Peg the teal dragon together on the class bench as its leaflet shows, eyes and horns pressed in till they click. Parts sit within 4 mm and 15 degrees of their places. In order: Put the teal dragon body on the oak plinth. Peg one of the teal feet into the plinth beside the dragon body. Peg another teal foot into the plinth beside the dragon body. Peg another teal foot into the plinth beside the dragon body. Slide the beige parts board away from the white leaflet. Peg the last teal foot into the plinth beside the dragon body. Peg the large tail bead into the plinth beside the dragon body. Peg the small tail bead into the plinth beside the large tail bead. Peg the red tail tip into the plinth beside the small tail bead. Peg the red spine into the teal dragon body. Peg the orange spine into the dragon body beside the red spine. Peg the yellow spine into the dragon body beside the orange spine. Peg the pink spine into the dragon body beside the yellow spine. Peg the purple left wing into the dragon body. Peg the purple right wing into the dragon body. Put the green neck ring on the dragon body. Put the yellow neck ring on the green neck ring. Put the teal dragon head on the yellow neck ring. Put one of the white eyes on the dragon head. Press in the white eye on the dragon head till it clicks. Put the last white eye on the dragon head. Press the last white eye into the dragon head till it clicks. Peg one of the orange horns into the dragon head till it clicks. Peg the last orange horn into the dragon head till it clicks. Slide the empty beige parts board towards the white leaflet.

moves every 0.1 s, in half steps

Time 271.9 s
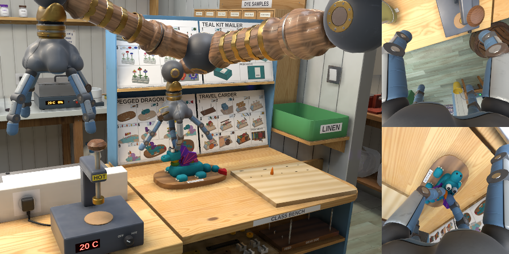C515 R488613628508600504468498595008t500487678i636500666m500514679r364500665e580505640 L423554480500600500553500585195t500610679i610500679m500390679r390500679e508518530

R503500499
R503504499
R503504499
hold
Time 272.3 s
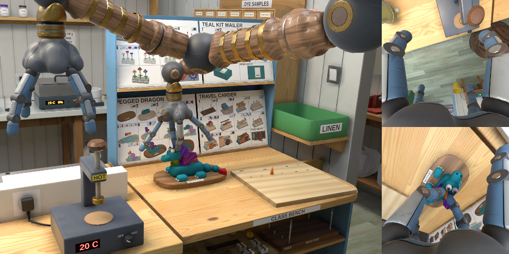C515 R488614628508600504468498595008t500487678i636500666m500514679r364500665e580506640 L423554480500600500553500585195t500610679i610500679m500390679r390500679e508518530

hold
Rm499497498
hold
hold
